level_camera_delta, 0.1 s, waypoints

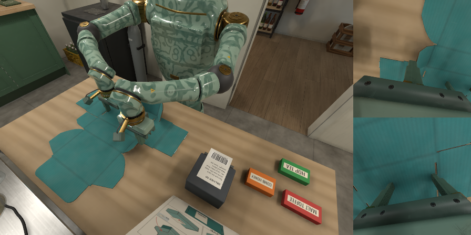R -260 535 500, 0 100 0, -86 0 51, 98. L -116 486 322, 3 100 -2, -86 3 51, 0. Base. Camera 550, 2 74 67, 100 -2 0

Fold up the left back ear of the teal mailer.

R500512500503500503501 L458491525501500501500 B500500500
